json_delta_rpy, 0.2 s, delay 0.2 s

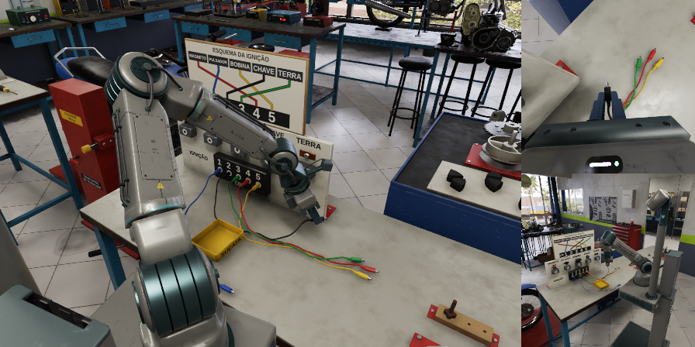R 514 -103 95, 25 -36 -90, -82 -58 1, 11. Base. Camera -230 -280 714, 77 35 -54, 41 -91 -1

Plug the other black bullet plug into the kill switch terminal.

{"arm": {"position": {"x": 6.4, "y": 40.7, "z": 19.1}, "rotation": {"roll": 0.0, "pitch": 0.0, "yaw": 8.0}, "grip": 0.00}}
